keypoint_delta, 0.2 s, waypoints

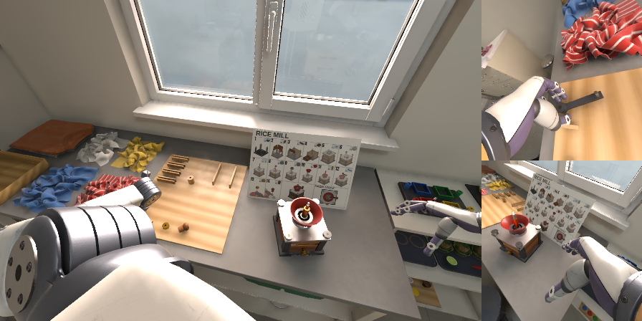R 469 531 278, -43 90 -8, -17 0 99, 96, tips 15 -12 123, 21 106 124, 4 106 125, -13 107 122, -28 104 102. L -398 725 408, 4 100 5, 97 -5 23, 32, tips 15 -23 124, 24 -70 126, 6 -70 125, -10 -41 63, -22 -39 59. Base. Camera 754, 0 69 72, 100 0 0

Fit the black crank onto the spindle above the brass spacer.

R499499499501501502502501502t500500500i500500500r500500500l500500500 L502500502500501495492499489t500501500i500500500m500500500r500501502l501500499 B500500500
